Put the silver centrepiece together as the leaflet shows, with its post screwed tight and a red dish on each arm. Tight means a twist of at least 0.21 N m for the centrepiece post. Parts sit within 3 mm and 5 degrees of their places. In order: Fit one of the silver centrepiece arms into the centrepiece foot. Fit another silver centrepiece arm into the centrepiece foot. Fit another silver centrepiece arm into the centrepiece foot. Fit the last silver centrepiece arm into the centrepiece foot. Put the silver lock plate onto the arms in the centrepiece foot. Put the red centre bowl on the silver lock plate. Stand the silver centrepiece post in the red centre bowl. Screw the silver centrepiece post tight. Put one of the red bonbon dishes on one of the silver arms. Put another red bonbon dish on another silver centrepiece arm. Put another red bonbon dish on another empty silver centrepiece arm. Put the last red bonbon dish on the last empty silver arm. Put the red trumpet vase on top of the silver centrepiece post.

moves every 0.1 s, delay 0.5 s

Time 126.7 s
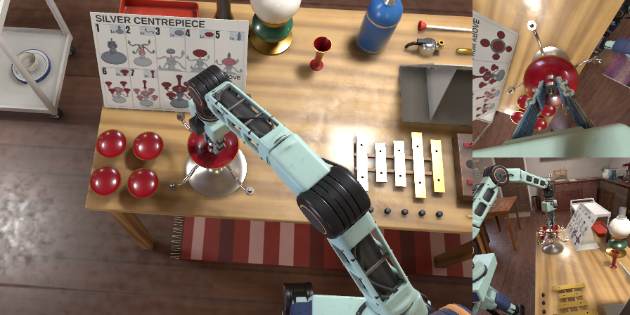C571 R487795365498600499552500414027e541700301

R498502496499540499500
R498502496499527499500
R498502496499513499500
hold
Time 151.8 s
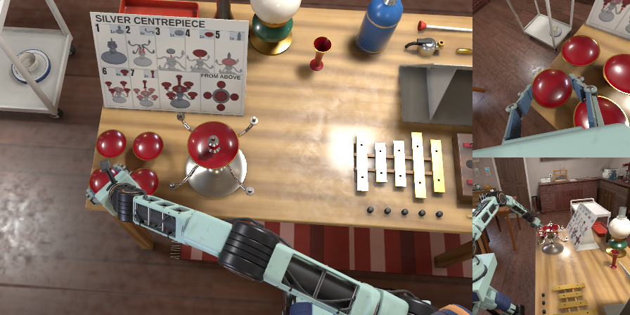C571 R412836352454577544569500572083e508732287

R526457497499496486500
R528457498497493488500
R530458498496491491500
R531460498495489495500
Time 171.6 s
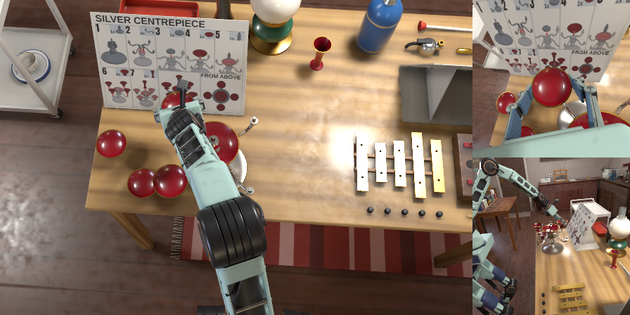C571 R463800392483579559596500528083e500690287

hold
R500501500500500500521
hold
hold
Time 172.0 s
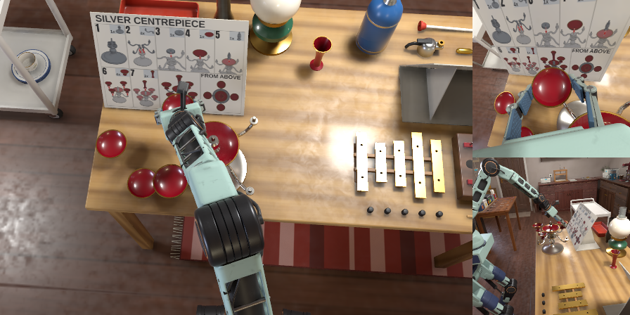C571 R463802392483579559596500528083e499690288

hold
hold
hold
R501494497
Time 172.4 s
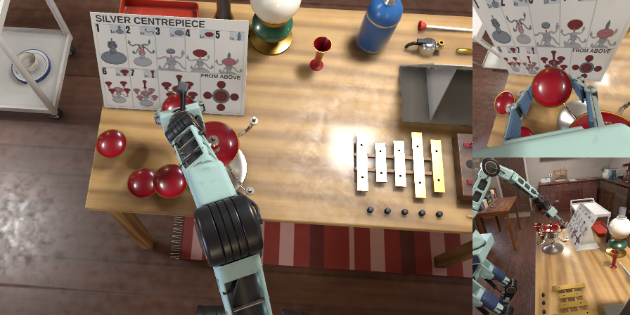C571 R463802392483579559596500528087e499690288

R502485492
R504476487
R505471484
R504476486
R502488493
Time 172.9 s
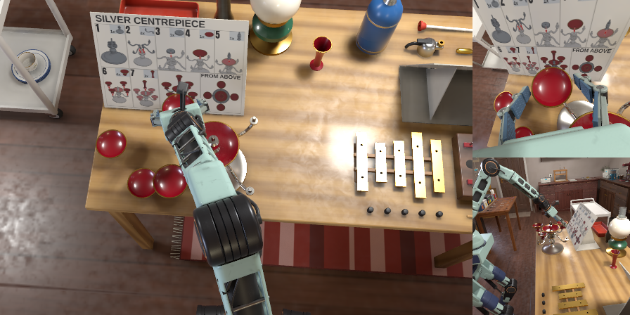C571 R463803392483579559596500528104e499691288

hold
hold
hold
R491493501498504500506
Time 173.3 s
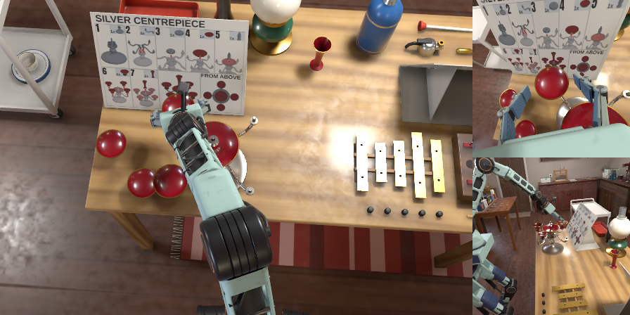C571 R465794387483579559596500528104e503685281

R481487500496509500500
R472488494495512500500e477502496
R470494488495514499500e473503495
R470499484496516499500e470505496
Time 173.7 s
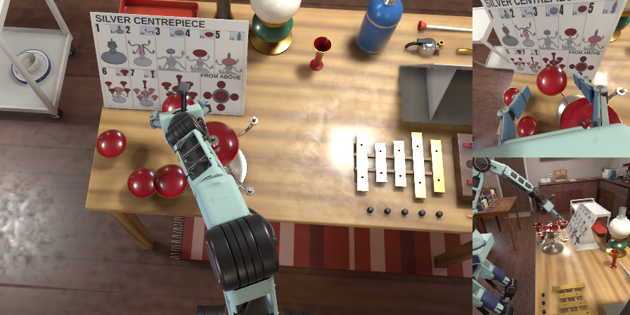C571 R465791385483579559596500529104e504684278

R469502483496517499500e470507497
R470503483496517499500
R471504483497517499500
R472505482498518499500
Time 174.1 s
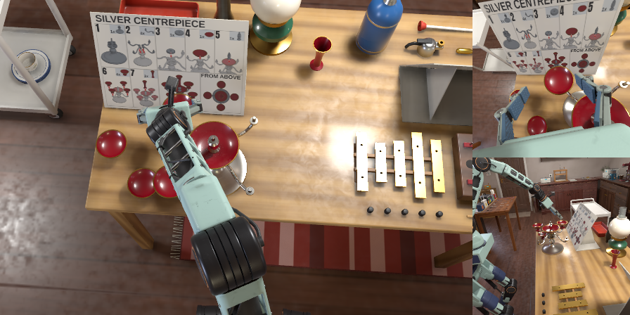C571 R458787384489582556598501518110e498684277

R473506483498518498500
R473508483499517498500
R473511483500517498500
R476513482502517498500
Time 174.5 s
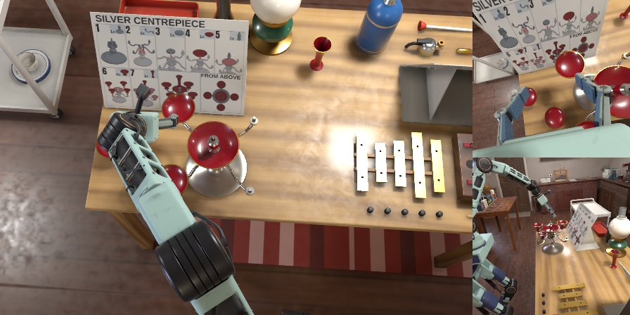C571 R445787376503586551600500493110e486687276

R477517481503517498500
R483522480503517497500
R490526479504516497500
R499529479505516497500
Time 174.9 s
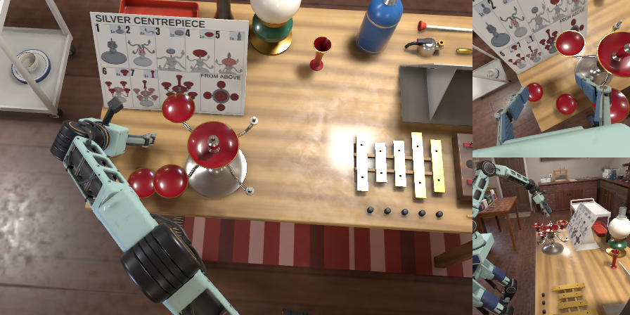C571 R433790369518587545594497467110e472694276

R506529479506515498500
R512529481506513498500
R513527483505510498500
R512524485504509498500
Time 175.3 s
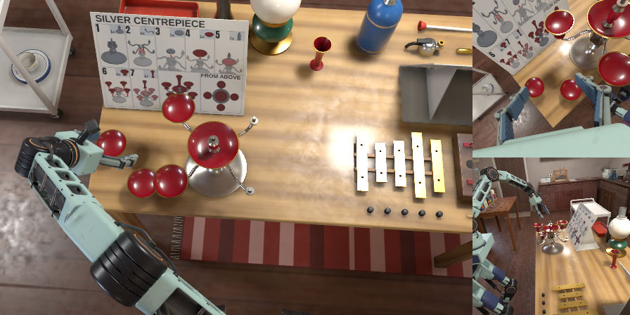C571 R424797360533585541583495444110e459703275

R510519487504507499500
R506511492
hold
hold
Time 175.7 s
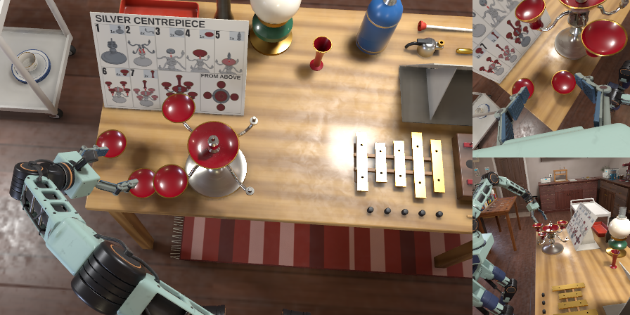C571 R427810351545580539568498426110e450710272

R500500500
R501503500
R505515502
R510527505499501500500
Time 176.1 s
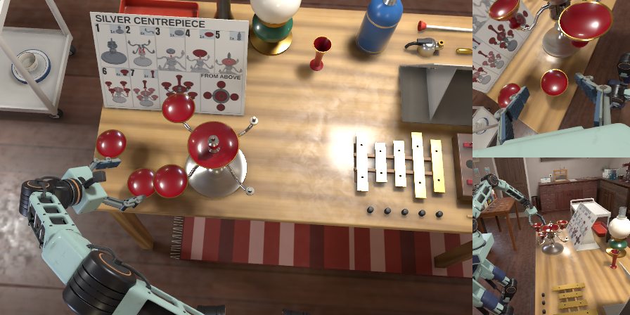C571 R431818346550577538560501420110e447713269

R512531507
R511530508
R509525506500500500500
R507520505
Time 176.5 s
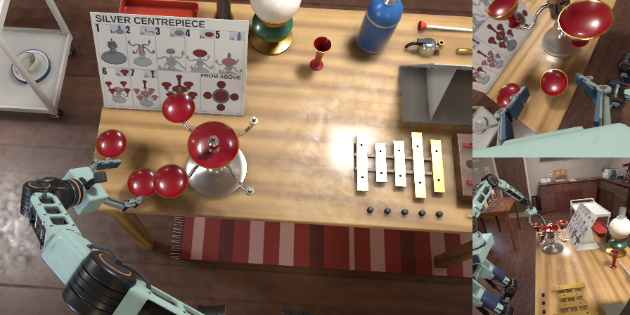C571 R431819346550578538560501420110e447713269

R504511503
hold
hold
R500500500500500500466
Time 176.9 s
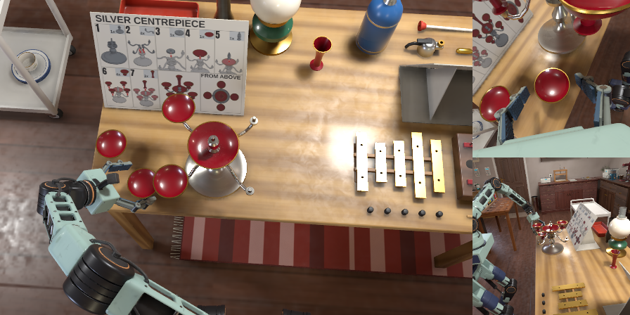C571 R436832349551578537559500419110e444720273

hold
hold
hold
hold
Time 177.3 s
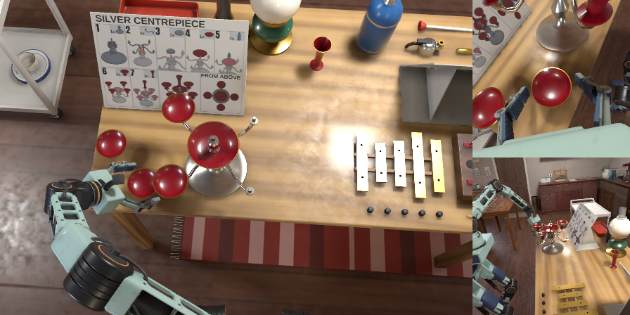C571 R438836350551578537559500419110e443723275

hold
hold
R500500500500500500491
hold
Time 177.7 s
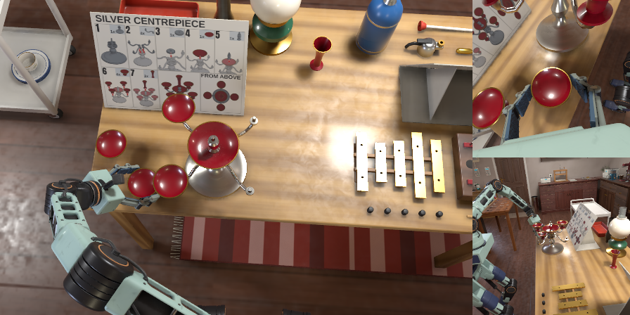C571 R438836350551578537559500419085e443723275

hold
hold
hold
R498489510500498500500
R495477520500497501500
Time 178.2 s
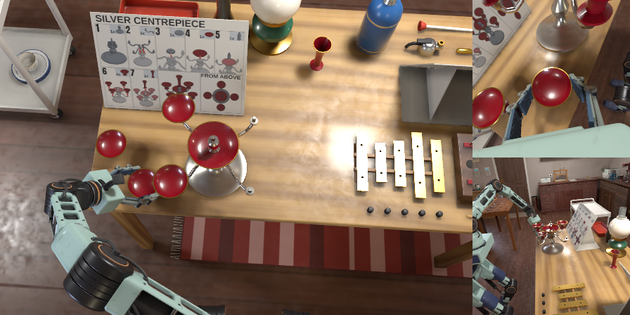C571 R438836350551578537559500419083e443723275

R494468527500496501500
R493465530500495501500
R493463532501494501500
R493461534501493501500
R495460533501493501500
R497458534501492501500
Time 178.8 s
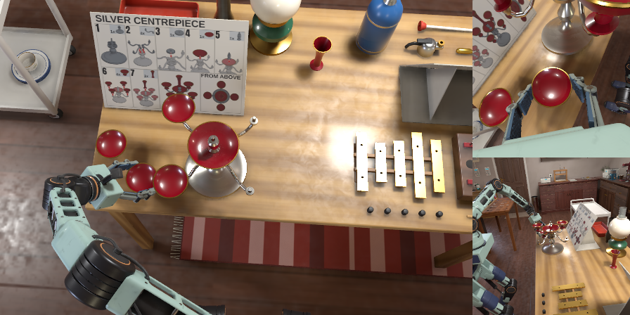C571 R436832354550578538561500421083e445721276

R502457532501491501500
R508457529500490501500
R516457525500490501500
R523457521501490501500
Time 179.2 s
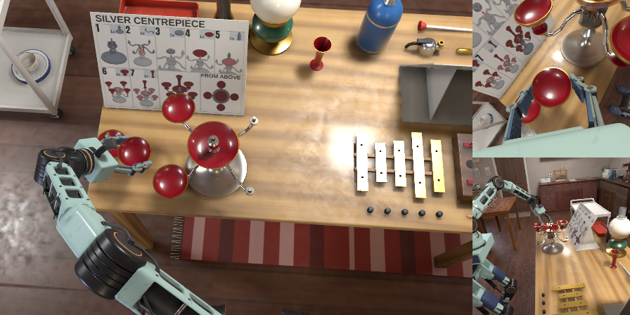C571 R433816368545579543568501426083e450717280

R531461514501490501500
R537466508500490500500
R544471506500490500500
R548478505500489500500
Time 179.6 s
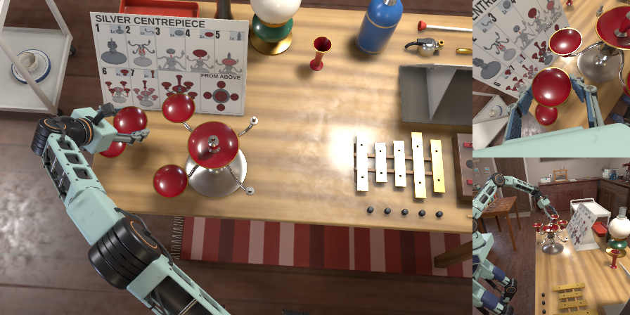C571 R433798382537579548577503436083e457711283

R550489505499489500500
R551498505499490500500
R552507506499490499500
R550514505499490499500
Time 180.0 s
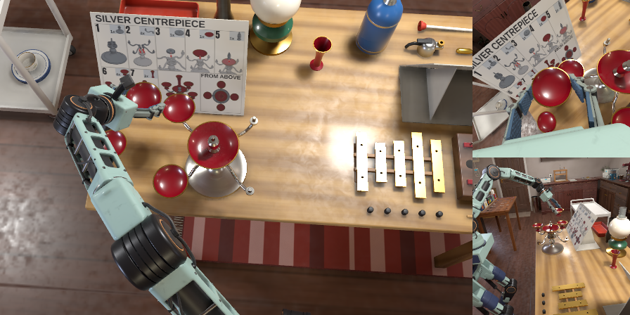C571 R446781389528579554586505449083e470698280

R549520504499489500500
R547521503499490500500
R547520501499491500500
R545519499499491499500
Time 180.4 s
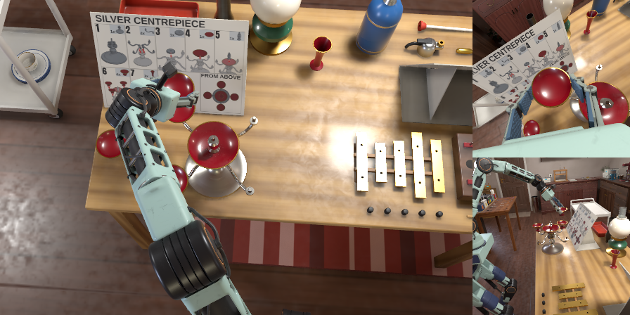C571 R467775392519579558593505464083e486687276

R542516495499493499500
R536512492500494500500
R530509490500495500500
R525507490499496500500
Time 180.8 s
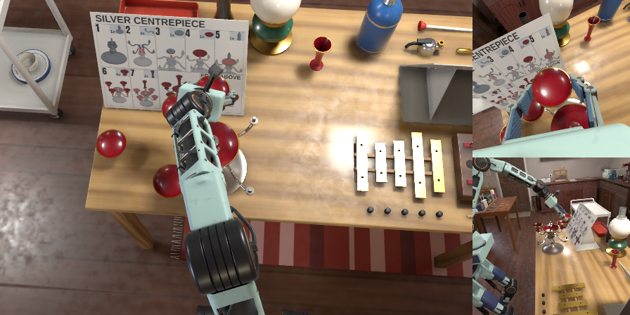C571 R489782394510579560598504479083e498684277

R514504493
R505501498
hold
hold
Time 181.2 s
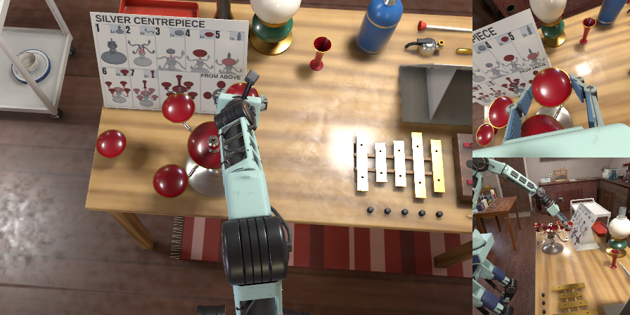C571 R506789393504579561599503490083e510683279

hold
hold
R500507497502500501500
R500514495503500501500
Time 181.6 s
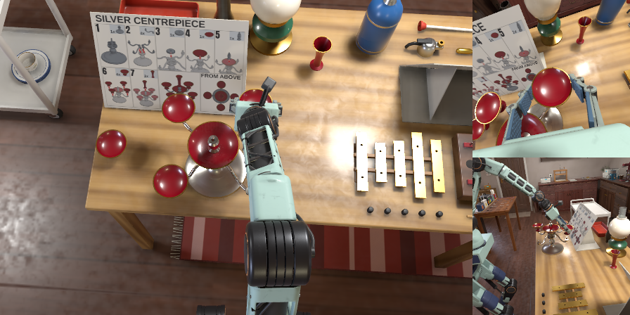C571 R513791390502580560600503493083e516682278

R500515496
R500511498
R500507500
R500504501
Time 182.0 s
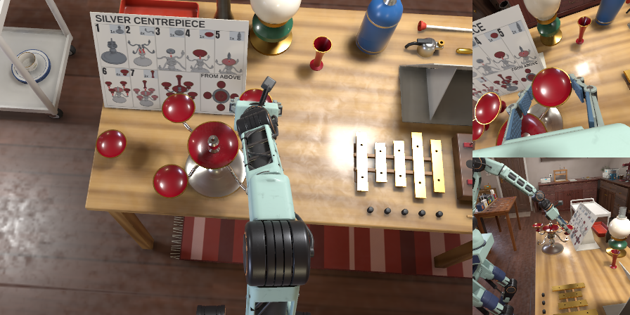C571 R513791390502579561600503493083e516683278

R500503502
R500503502
R500503501
R500503499
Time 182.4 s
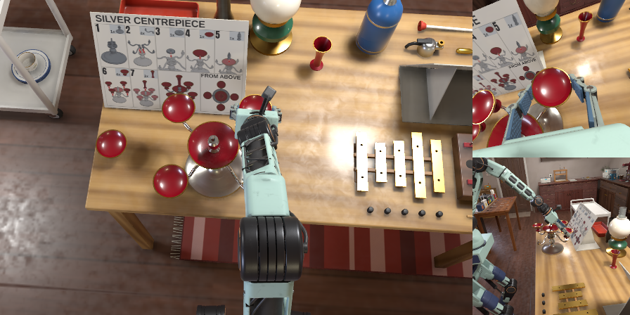C571 R514797389501578562600504493083e514683279

hold
hold
hold
R500503500
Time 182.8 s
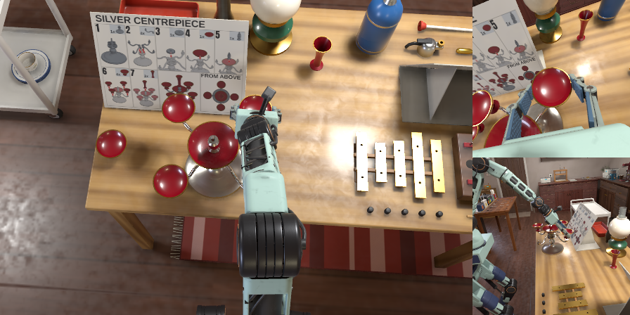C571 R514798389501578562600504493083e514684281

R500505500
R500506500
R500505500
R499505500
R499504500
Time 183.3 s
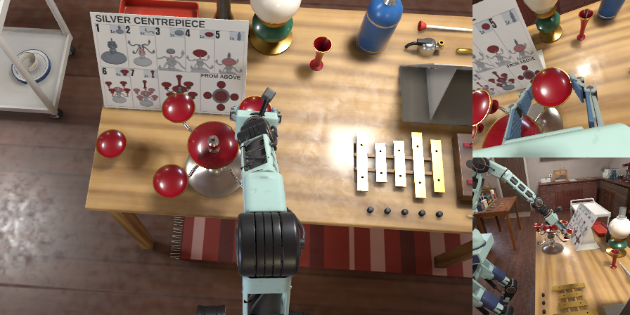C571 R514799389501578562600504493083e513684281

hold
hold
R500501499500499500521
hold
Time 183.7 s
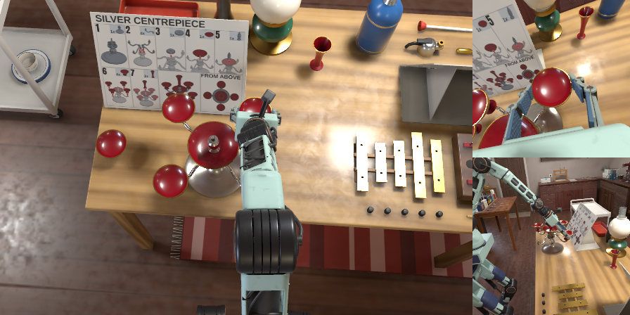C571 R514801389502578562600504493083e513685283

hold
hold
hold
hold
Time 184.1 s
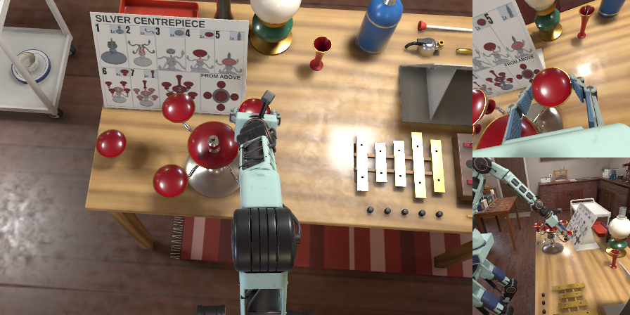C571 R513802389501578563600504493083e512686283

R500498499
R500490495
R500481489
R500473484
R500473483
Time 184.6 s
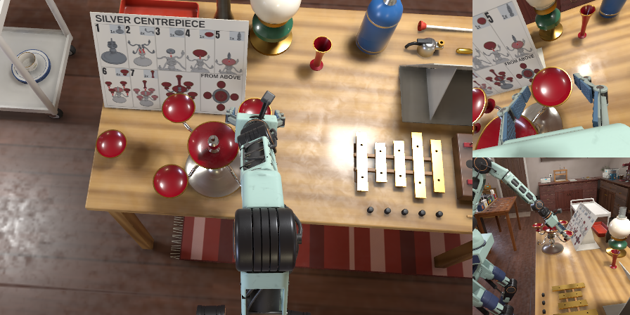C571 R513802389501578563600504494104e513686283

R499482490
R500494496
hold
hold
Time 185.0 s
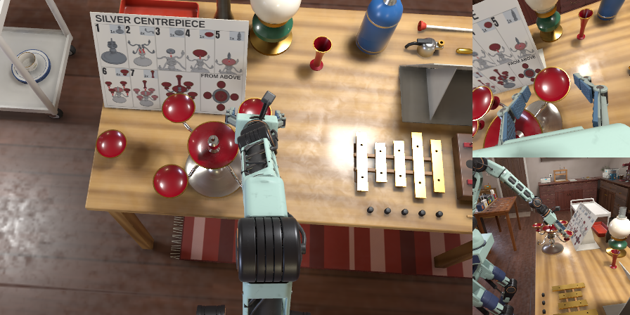C571 R513797386501578563600504494104e514683279

R492494511500500500506
R483488522501498500500
R470490524501497499500
R459494520501496499500
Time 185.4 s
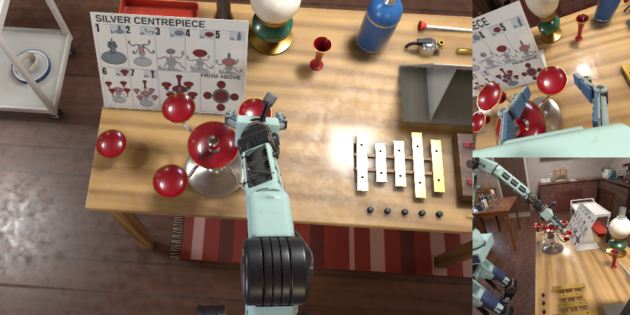C571 R513791382501578563600504494104e515679271

R449498517502494499500
R448500514502494499500e480507510
R447501511502493499500
R446501509502492499500
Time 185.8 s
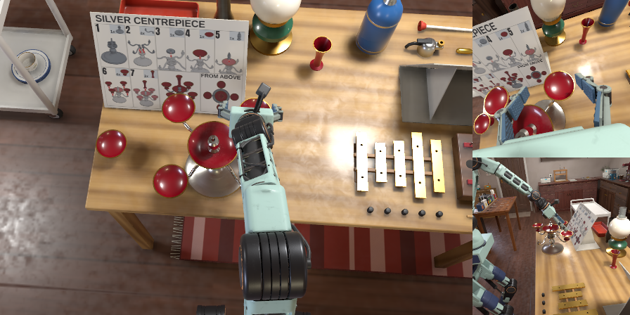C571 R508788388500578563600504496110e515680273

R445501506503491500500
R444500502503490500500
R446497496502490500500
R447495490502490500500
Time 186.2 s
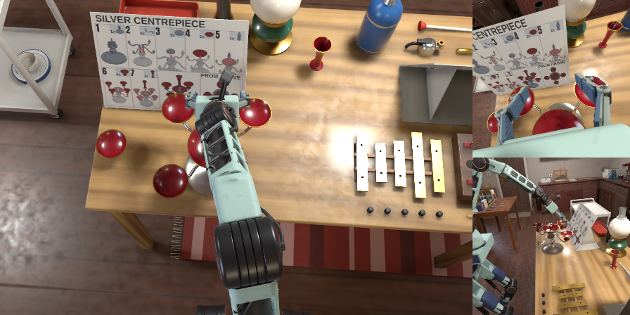C571 R487787394496577564600502504110e506683278

R450492482503490500500
R454492475503490500500
R456499472502490501500
R457511472501490501500
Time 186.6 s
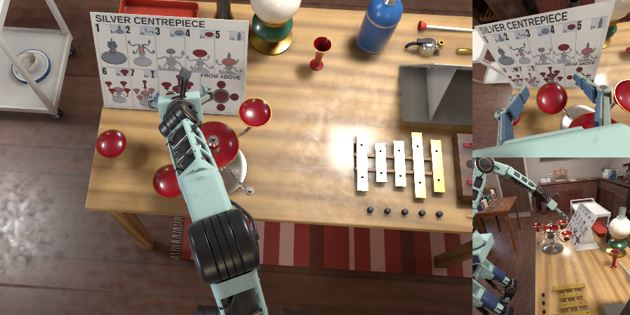C571 R463787395488575565598501518110e497686281

R462526476502491500500
R467538480502492500500
R473545486501494501500
R479545490
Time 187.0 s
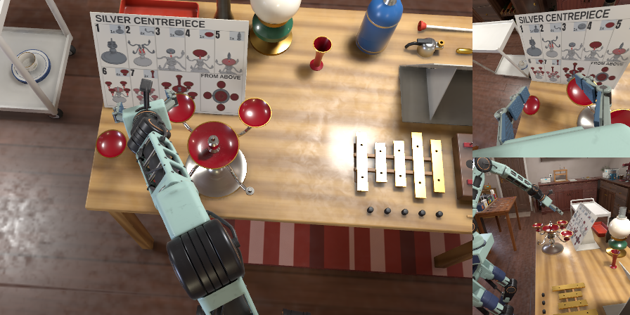C571 R442784386478572566595500532110e491685276

R483542492
R484537493
R487532494
R490525496
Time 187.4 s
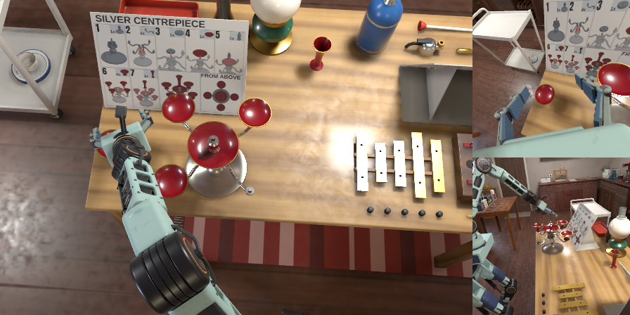C571 R427797376469571564590500544110e478688272

R494514497
R498505499
hold
hold
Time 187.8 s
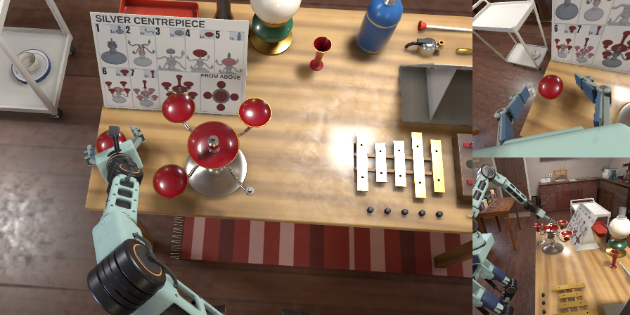C571 R419815373468570564590500544110e460700271

R496513506
R493524512499500499500
R493529514
R494526512
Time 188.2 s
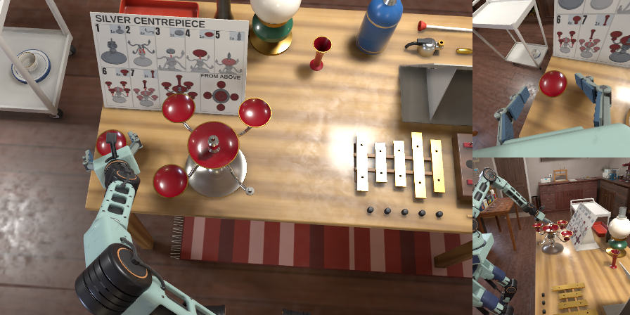C571 R417819372468570564590500544110e454705270

R495522510
R496517508
R498509505
hold
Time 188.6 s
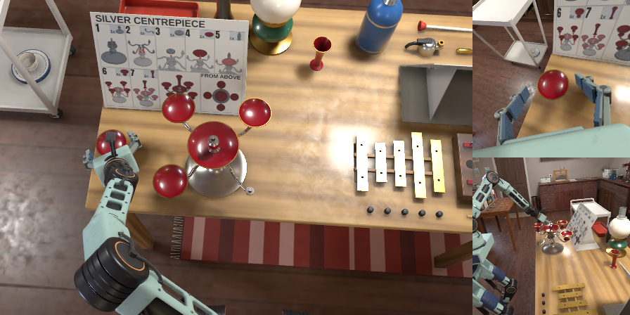C571 R415826375469571563590500544110e452710274

hold
R500500499500500500466
hold
R500500500
